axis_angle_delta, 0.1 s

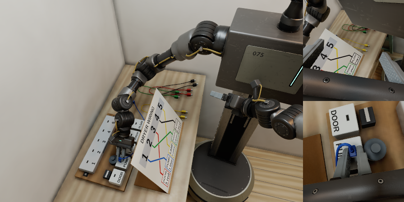R 472 -517 71, 60 7 -80, 13 -99 0, 14. L 188 -128 388, -53 -69 -50, -40 72 -57, 110. Base. Camera 806 -136 1058, -57 -30 -77, -40 91 -6

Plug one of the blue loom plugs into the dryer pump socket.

right position: 0.0 0.0 0.2; rotation: -0.29 -0.93 -0.20 0.1; gripper: 2.7
left position: 0.0 0.0 0.0
base: 0.0 0.0 0.0
